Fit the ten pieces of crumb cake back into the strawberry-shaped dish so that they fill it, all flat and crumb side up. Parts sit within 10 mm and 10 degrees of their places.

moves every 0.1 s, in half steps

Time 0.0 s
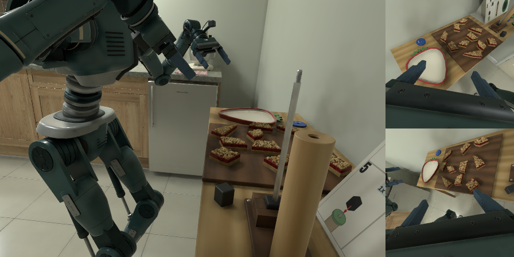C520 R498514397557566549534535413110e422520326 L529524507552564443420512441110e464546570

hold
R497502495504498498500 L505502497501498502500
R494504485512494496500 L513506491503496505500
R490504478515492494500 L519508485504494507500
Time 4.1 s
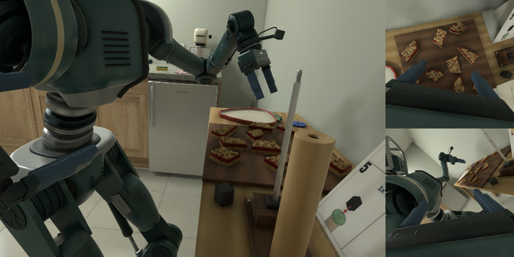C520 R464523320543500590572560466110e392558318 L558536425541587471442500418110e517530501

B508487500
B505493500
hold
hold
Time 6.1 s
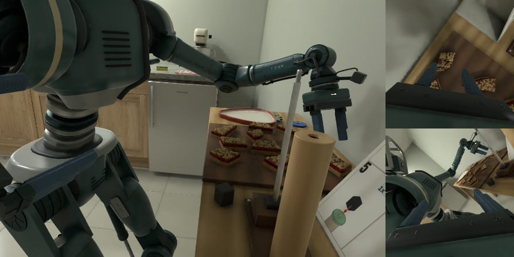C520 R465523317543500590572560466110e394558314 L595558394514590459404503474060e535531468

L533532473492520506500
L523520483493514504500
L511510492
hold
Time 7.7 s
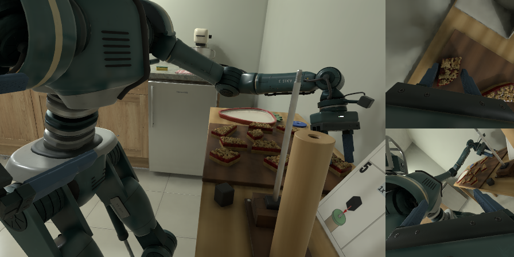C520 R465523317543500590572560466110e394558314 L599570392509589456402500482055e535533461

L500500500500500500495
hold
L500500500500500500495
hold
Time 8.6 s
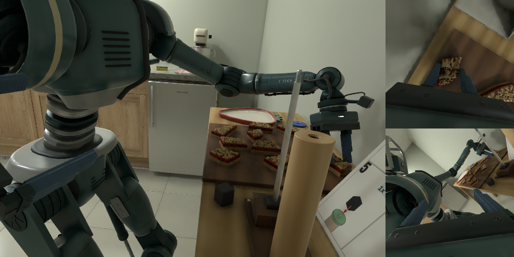C520 R465523317543500590572560466110e394558314 L599570392509589456402500482045e535533461

L500470500
L500460500e505490497
L500460500
L500474500
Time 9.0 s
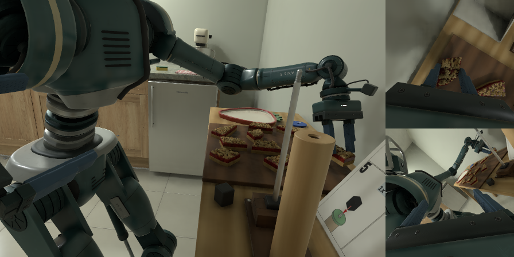C520 R465523317543500590572560466110e394558314 L599562392509589456402500482045e536531461

hold
hold
hold
L495498512500496500500
L486496525501492502500
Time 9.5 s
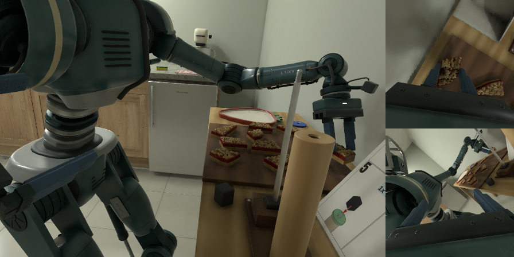C520 R465523317543500590572560466110e394558314 L599562392509589456402500481045e536530462

L479494545502486504500
L471494561504482503500
L464492578504478503500
L458492588505474504500
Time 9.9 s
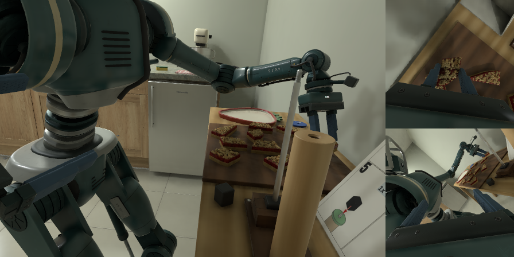C520 R465523317543500590572560466110e394558314 L593560405513590459405499468045e531532475

L457492593505470504500
L457492593505470504500
L455494594504470503500e447496578
L455496594504470503500
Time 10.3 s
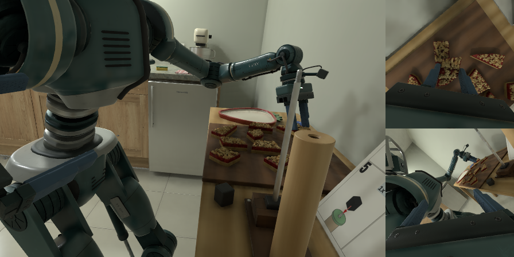C520 R465523317543500590572560466110e394558314 L585559423519592465413499450045e521532493

L456498596504472503500
L456498596503472501500
L456498596502470499500
L459500592502470499500
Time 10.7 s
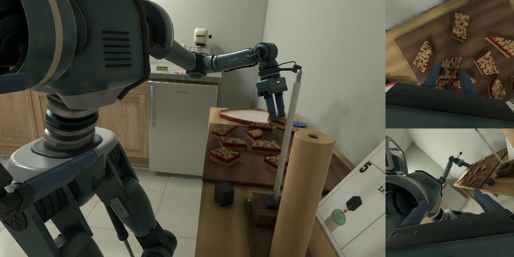C520 R465523317543500590572560466110e394558314 L574558446526593473429500430045e505524511

L463500583500474500500
L465500575500478500500
L467500570502478499500e445334536
L464502573501478497500e451320510
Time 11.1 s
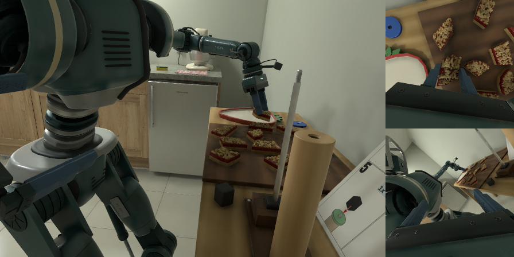C520 R465523317543500590572560466110e394558314 L567559461531593478441500419045e492497522

L462502582498476496500
L460502591498472496500
L458504595498470496500
L456506596498470496500
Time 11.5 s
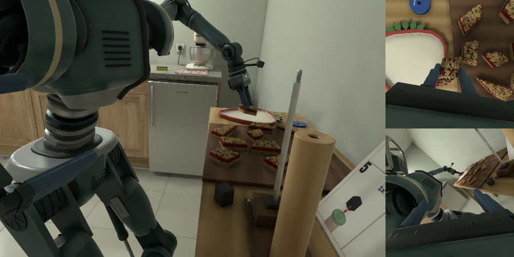C520 R465523317543500590572560466110e394558314 L557560482537592485461500408045e480469520

L457508593500472496500
L462508582500474496500
L467508570498478496500
L475506552498484496500
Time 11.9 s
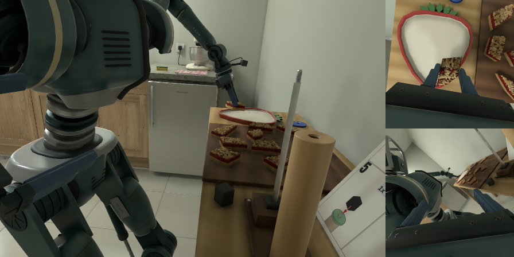C520 R465523317543500590572560466110e394558314 L549562499542590491480500402045e472461517

L485504535499490498500
L493502517
hold
hold
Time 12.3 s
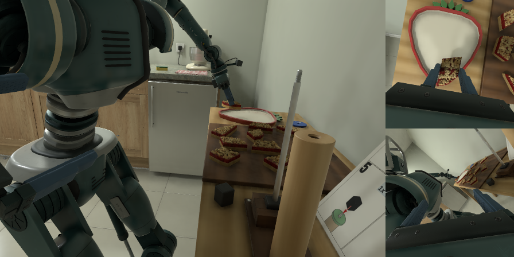C520 R465523317543500590572560466110e394558314 L547562504544590493484500401045e470460516

hold
L499510498
L500520496
L500526496
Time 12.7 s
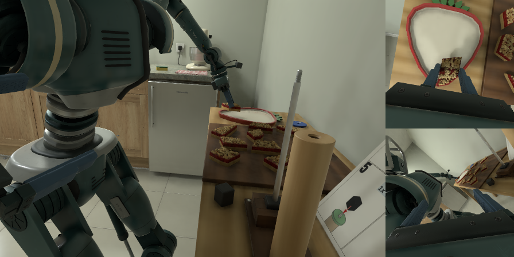C520 R465523317543500590572560466110e394558314 L547565504543590493484500401045e471461517

L501524497
L500522500
L500520500
L500520500
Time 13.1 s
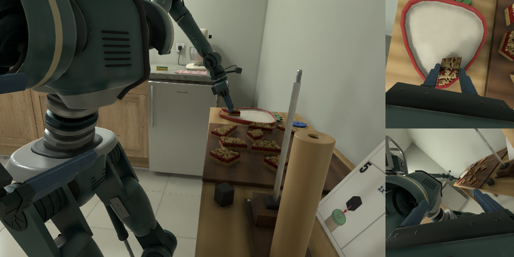C520 R465523317543500590572560466110e394558314 L547570503543590492484500401045e475463518

L498520501500498500515
L498514501499498498506
hold
hold
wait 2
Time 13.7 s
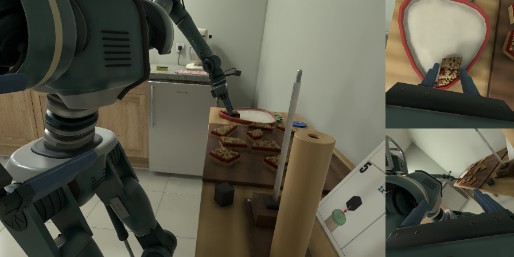C520 R465523317543500590572560466110e394558314 L547572504544589493485499401051e475465519

L500480500
L502458499e496460480
L502446492503498501500
L501448481505494502514
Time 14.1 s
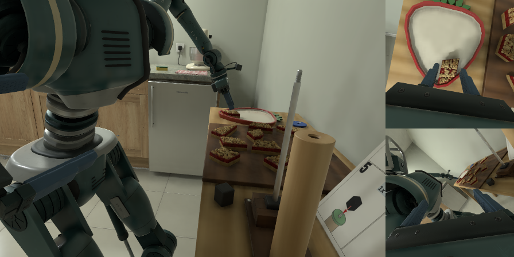C520 R465523317543500590572560466110e394558314 L547565503544590494485500401051e474459515

L506460465505490502500
L509474450508484502500
L513488432507478501500
L518496415505472497500
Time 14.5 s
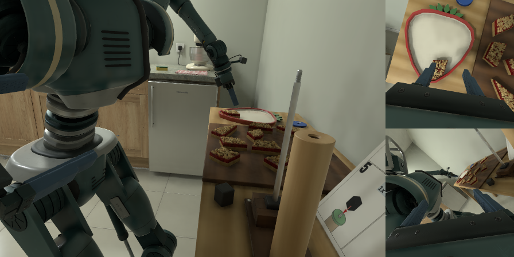C520 R465523317543500590572560466110e394558314 L548559492543590503496506400065e475458515

L521500403499470494500
L521500398492470493500
L518500406488472495500
L515502417489476497500
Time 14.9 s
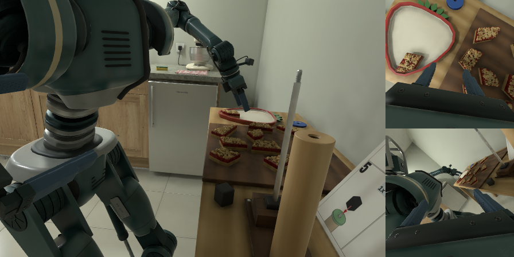C520 R465523317543500590572560466110e394558314 L552558474545589509515503401065e486481522

L514504424490478498500
L512504433491480500500
L510504434495480503500e562656451
L512506433496480502500e568622436
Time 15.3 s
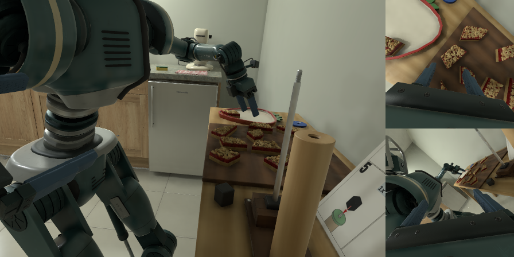C520 R465523317543500590572560466110e394558314 L555559458544589510531495405065e498516518

L513510427499478503500e580588421
L512514428505478504500e583558417
L509514441506482503500e569532429
L506512460505488502500e545512453
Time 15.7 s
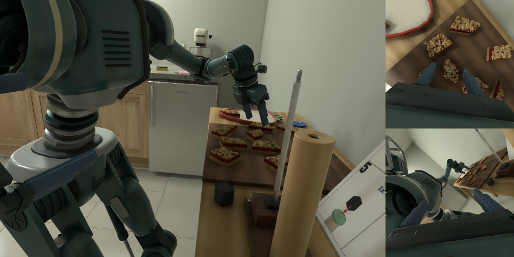C520 R465523317543500590572560466110e394558314 L558561442539590519547498412065e514530501

L503508480503494501500e522504477
hold
hold
hold
hold
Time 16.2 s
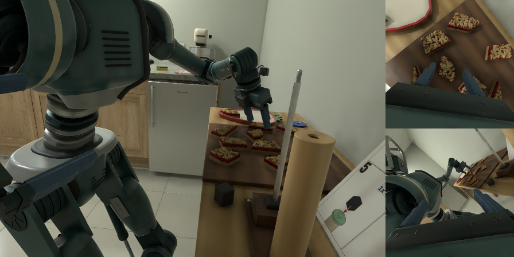C520 R465523317543500590572560466110e394558314 L558562439538590521550500413065e517530498

L499518503e496494509
L500536504e495488512
L500540504e494494510
L501534502
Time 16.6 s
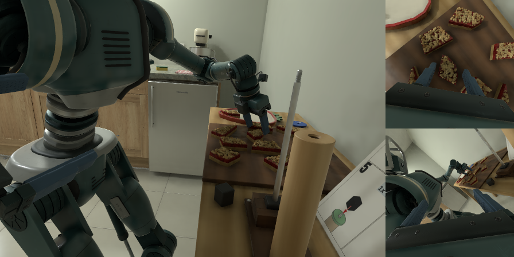C520 R465523317543500590572560466110e394558314 L558567440538590521550500413065e516529500

L500522500
hold
hold
L500500500500500500495
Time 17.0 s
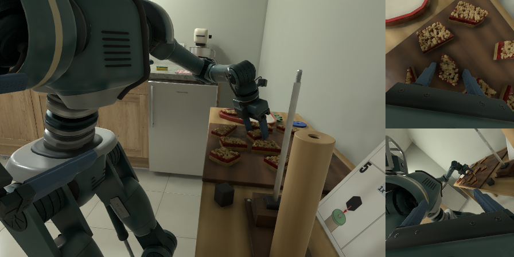C520 R465523317543500590572560466110e394558314 L558571440538590521550500413065e516530500

hold
hold
L500500500500500500495
hold
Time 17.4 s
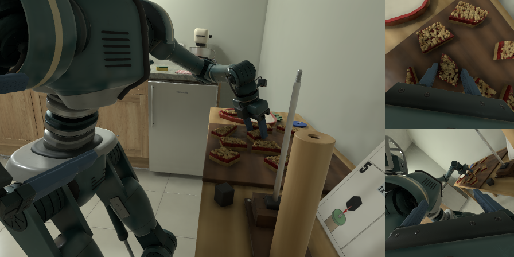C520 R465523317543500590572560466110e394558314 L558571440538590521550500413055e516530500

L500500500500500500495
hold
L500500500500500500495
hold
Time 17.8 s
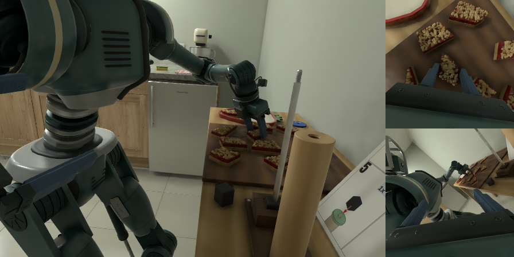C520 R465523317543500590572560466110e394558314 L558571440538590521550500413051e516530500

L500500500500500500495
L500498500
L500484500
L500470500e510482502
L500462500e514470501
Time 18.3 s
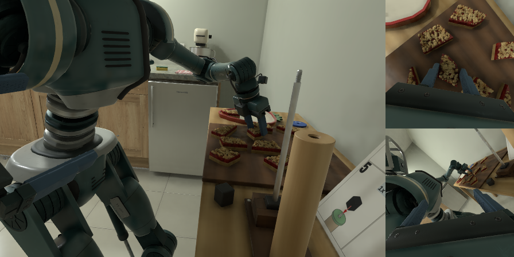C520 R465523317543500590572560466110e394558314 L558569440538590521550500413050e517528500

L500460500e513474500
L500474500
hold
hold
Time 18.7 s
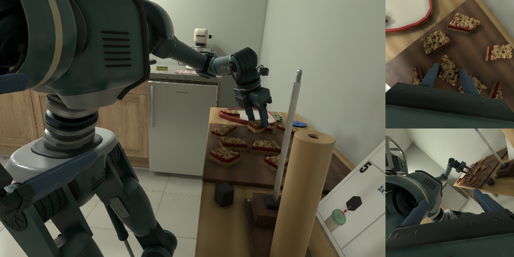C520 R465523317543500590572560466110e394558314 L558562440538590521550500413050e518525500

hold
L505496509500504500500
L510492524499510503500
L517490541499518503500
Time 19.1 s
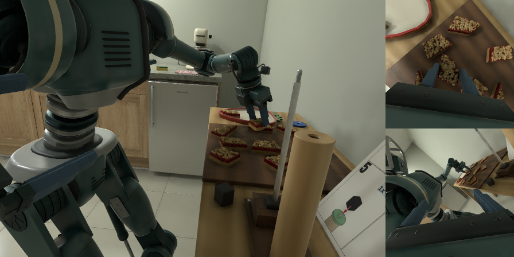C520 R465523317543500590572560466110e394558314 L560561443538591519545500411050e517523503

L525488555499524503500
L533488571499528503500
L539488581498532501500
L539494586498536501500
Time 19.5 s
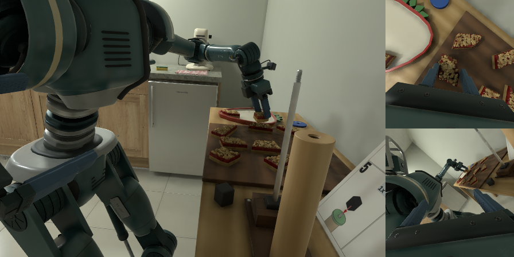C520 R465523317543500590572560466110e394558314 L567559459540591509524500403050e505512515

L539498586500536500500
L538504584499536498500
L537508582498536496500
L533512575501532497500
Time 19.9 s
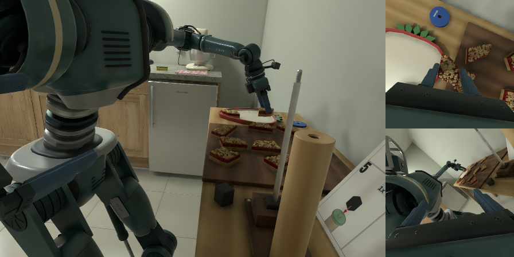C520 R465523317543500590572560466110e394558314 L576561477542591498498498400050e493500522

L529512564501526497500
L522512545501520497500
L512510532501514497500
L506504515
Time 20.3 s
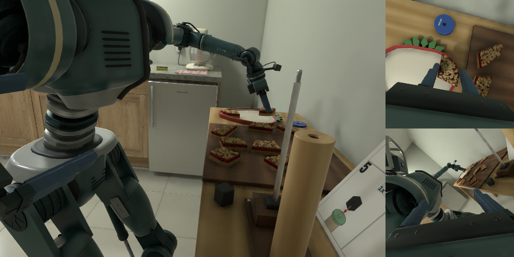C520 R465523317543500590572560466110e394558314 L580563486542590492485499401050e490497523

L502500504
hold
hold
L500508500
L497516499
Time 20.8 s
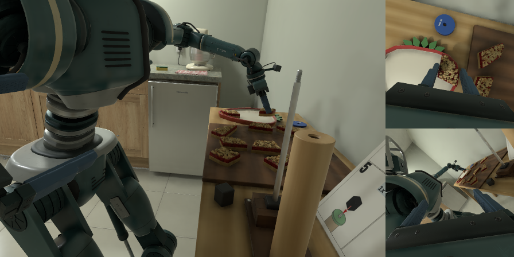C520 R465523317543500590572560466110e394558314 L580564486542590492485499401050e490497523

L497520499
L500522500
L500522500
L500522500
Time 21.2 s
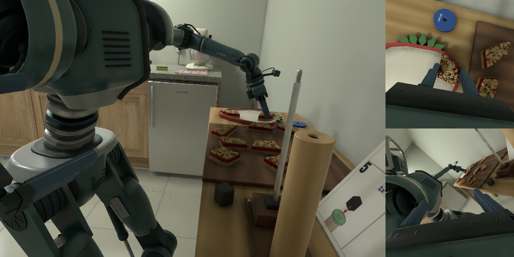C520 R465523317543500590572560466110e394558314 L580569486542590492485499401050e491499523

L500520500
L500520500500500500514
L500514500500500500506
hold
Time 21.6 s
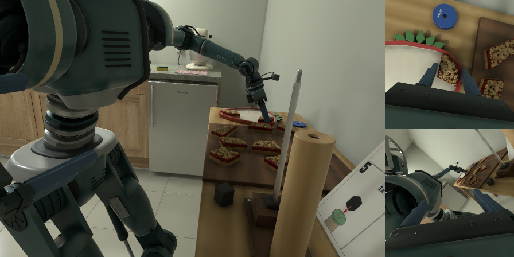C520 R465523317543500590572560466110e394558314 L580572486543590492485499401056e492500522

hold
L498500501
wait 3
L500480500
L502458499
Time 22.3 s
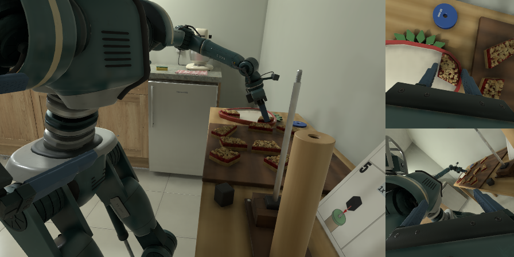C520 R465523317543500590572560466110e394558314 L579571486542590492485499401056e492499522

L502446492502498499500
L505446484503494501530
L507458471503490501500
L512472455504486500500
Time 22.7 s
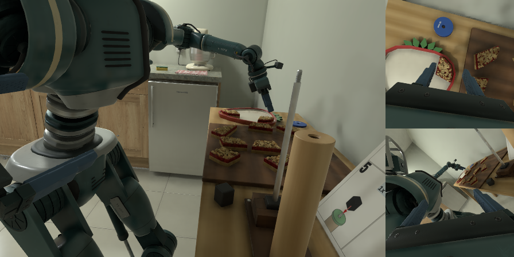C520 R465523317543500590572560466110e394558314 L580560482543590495489500401069e492499522

L517488439504478498500
L523496424501474497500
L524500413495472496500e568556457
L524500405491472496500e568552450
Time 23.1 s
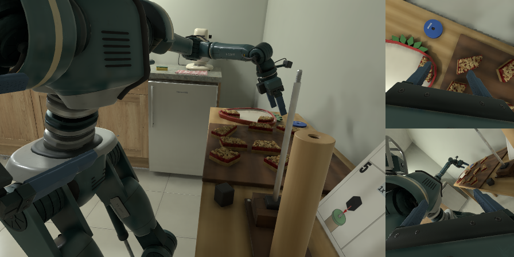C520 R465523317543500590572560466110e394558314 L585558467544590503507501400086e504511515

L525500403488472495500e567546444
L525502403487472498500e567546435
L526500404487472500500
L526502404490470503500
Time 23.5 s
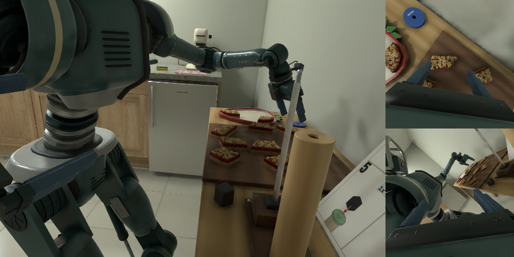C520 R465523317543500590572560466110e394558314 L589558448545589505525493403086e519521501

L524502405496468505500
L524504405500468504500
L523508415507472505500
L519512429511476503500e546496403
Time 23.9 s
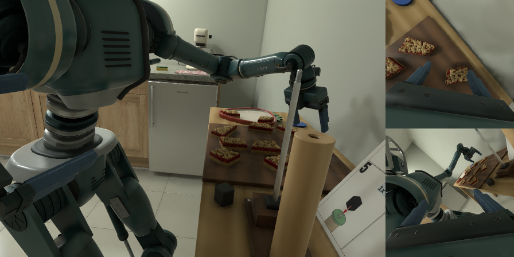C520 R465523317543500590572560466110e394558314 L595559428539591513547492412086e533526479

L511514449510482502500e533482430
L508512468509486500500e523478454
L506508486
L502504495
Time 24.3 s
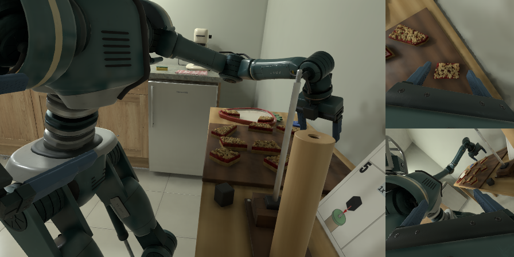C520 R465523317543500590572560466110e394558314 L597562418535590525558499419086e538522468

hold
hold
L499518503501500502500
L499536503
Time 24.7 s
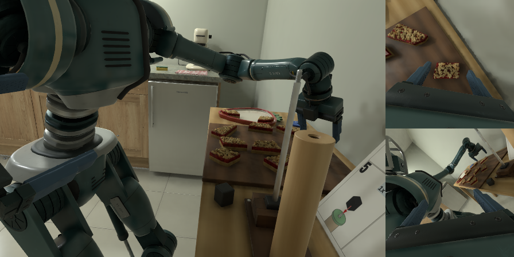C520 R465523317543500590572560466110e394558314 L597562418536590525558499419086e538523468

L499542503
L501534502
L500520500
L499508498
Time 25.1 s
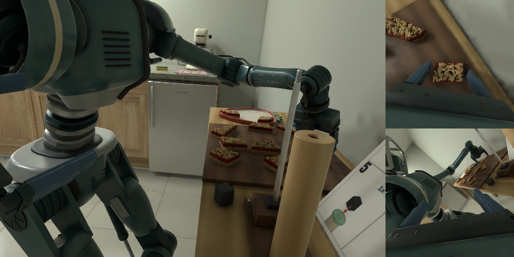C520 R465523317543500590572560466110e394558314 L597570418535590525558500419086e537526468

hold
L500500500500500500495
hold
hold
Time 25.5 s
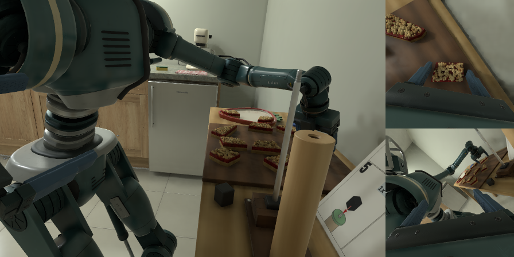C520 R465523317543500590572560466110e394558314 L597571418535590525558500419082e537526468

L500498500500500500495
hold
L500500500500500500495
hold
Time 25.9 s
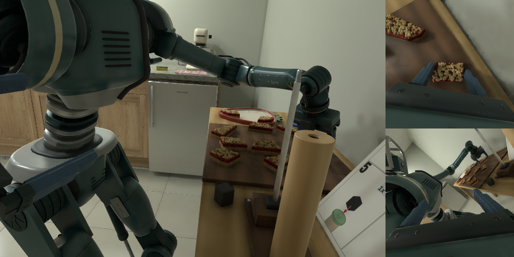C520 R465523317543500590572560466110e394558314 L597570418535590525558500419073e537526468

L500500500500500500495
hold
L500500500500500500495
L500498500
L500486500
